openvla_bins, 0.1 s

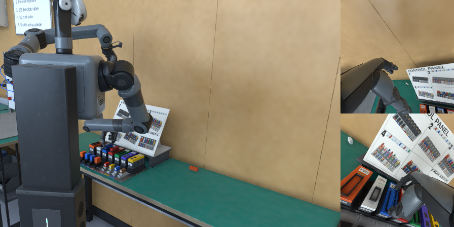R -372 187 1604, -5 97 23, 71 -13 69, 30, tips 16 13 124, 26 73 125, 6 45 63, -14 42 56. L -350 -262 1596, -5 97 24, -4 24 -97, 96, tips 17 13 122, 29 -106 123, 6 -107 125, -18 -107 121. Base. Camera 694, 4 -97 -24

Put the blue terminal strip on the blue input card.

128 134 129 128 129 128 41 128 128 128 128 128 128 128 128 128 128 128 128 128 128 128 128 128 128 255 128 128 128 128 128 128 128 128 128 128 128 128 128 128 128
